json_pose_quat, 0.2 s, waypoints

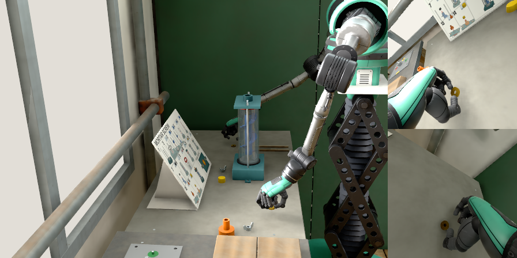R 524 -260 31, 0 0 -100, 97 -25 0, 20, tips 17 23 106, 17 72 107, 6 43 74, -10 40 66, -21 39 60. L 279 402 26, 0 0 -100, -97 -25 0, 8, tips 18 -30 107, 18 -62 108, 6 -44 66, -10 -41 58, -21 -40 53. Base. Camera 165 1783 795, 25 -91 -32, -97 -25 -5
{"right": {"position": [0.524, -0.260, 0.031], "rotation": [0.002, 0.791, 0.611, 0.001], "gripper": 0.020, "thumb": [0.017, 0.023, 0.106], "index": [0.017, 0.072, 0.107], "middle": [0.006, 0.043, 0.074], "ring": [-0.010, 0.040, 0.066], "little": [-0.021, 0.039, 0.060]}, "left": {"position": [0.279, 0.402, 0.026], "rotation": [0.001, -0.791, 0.612, -0.001], "gripper": 0.008, "thumb": [0.018, -0.030, 0.107], "index": [0.018, -0.062, 0.108], "middle": [0.006, -0.044, 0.066], "ring": [-0.010, -0.041, 0.058], "little": [-0.021, -0.040, 0.053]}, "base": [0.000, 0.000, 0.000]}

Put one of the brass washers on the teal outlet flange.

{"right": {"position": [0.524, -0.261, 0.031], "ring": [-0.011, 0.040, 0.066], "little": [-0.021, 0.038, 0.059]}, "left": {"position": [0.290, 0.380, 0.077], "rotation": [0.001, -0.774, 0.633, -0.001], "gripper": 0.000, "thumb": [0.018, -0.034, 0.105], "index": [0.019, -0.055, 0.105], "middle": [0.006, -0.044, 0.063], "ring": [-0.010, -0.042, 0.057], "little": [-0.021, -0.040, 0.052]}}
